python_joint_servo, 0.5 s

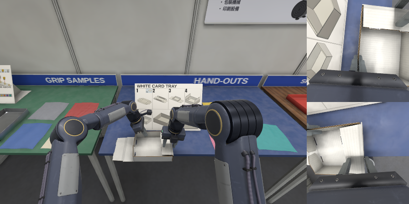R joints -25 49 -21 86 5 49 8, 530 -83 863, 1 14 -99, 0 -99 -14, 43. L joints 7 68 31 56 -31 63 -68, 630 48 835, -1 -37 -93, -100 0 1, 2. Torso joints 483. Base. Camera 61 0 1511, 80 0 -61, 0 -100 0
right.servo_j([-0.442, 0.850, -0.361, 1.501, 0.084, 0.856, 0.134])
right.gripper.move(0.043)
left.servo_j([0.117, 1.187, 0.549, 0.986, -0.544, 1.093, -1.185])
left.gripper.move(0.002)
torso.move(0.483)
base.move(0.000, 0.000, 0.000)

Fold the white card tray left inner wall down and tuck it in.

right.servo_j([-0.460, 0.876, -0.379, 1.492, 0.065, 0.858, 0.158])
left.servo_j([0.117, 1.187, 0.549, 0.986, -0.544, 1.093, -1.187])
left.gripper.move(0.000)
